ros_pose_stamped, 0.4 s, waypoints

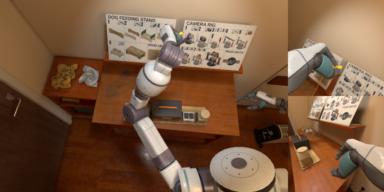R 575 -350 968, -8 50 -86, 90 40 15, 23, tips 21 28 153, 23 88 155, 9 55 93. L 819 188 1430, 45 -60 -66, -83 -56 -5, 0, tips 22 -44 153, 24 -72 155, 9 -56 79. Base. Camera 195 414 2181, 38 -4 -93, -8 -100 1
right_pose: {position: {x: 0.5750, y: -0.3498, z: 0.9678}, orientation: {x: -0.510, y: -0.818, z: -0.199, w: 0.174}}
right_gripper: {position: 0.0231}
right_thumb: {thumb_x: 0.0210, thumb_y: 0.0278, thumb_z: 0.1531}
right_index: {index_x: 0.0225, index_y: 0.0881, index_z: 0.1549}
right_middle: {middle_x: 0.0087, middle_y: 0.0546, middle_z: 0.0925}
left_pose: {position: {x: 0.8193, y: 0.1881, z: 1.4299}, orientation: {x: 0.800, y: -0.436, z: 0.375, w: 0.173}}
left_gripper: {position: 0.0000}
left_thumb: {thumb_x: 0.0222, thumb_y: -0.0440, thumb_z: 0.1527}
left_index: {index_x: 0.0244, index_y: -0.0718, index_z: 0.1549}
left_middle: {middle_x: 0.0087, middle_y: -0.0555, middle_z: 0.0791}
base: {forward: 0.0000, left: 0.0000, turn_left: 0.000}

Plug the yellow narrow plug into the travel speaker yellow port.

right_pose: {position: {x: 0.5748, y: -0.3500, z: 0.9681}, orientation: {x: -0.510, y: -0.818, z: -0.200, w: 0.174}}
right_thumb: {thumb_x: 0.0212, thumb_y: 0.0275, thumb_z: 0.1531}
right_index: {index_x: 0.0225, index_y: 0.0882, index_z: 0.1549}
right_middle: {middle_x: 0.0087, middle_y: 0.0546, middle_z: 0.0920}
left_pose: {position: {x: 0.7857, y: 0.0426, z: 1.4085}, orientation: {x: 0.776, y: -0.476, z: 0.368, w: 0.188}}
left_gripper: {position: 0.0005}
left_thumb: {thumb_x: 0.0262, thumb_y: -0.0676, thumb_z: 0.1440}
left_index: {index_x: 0.0282, index_y: -0.0480, index_z: 0.1455}
left_middle: {middle_x: 0.0087, middle_y: -0.0551, middle_z: 0.0793}
base: {forward: 0.0001, left: 0.0001, turn_left: 0.000}
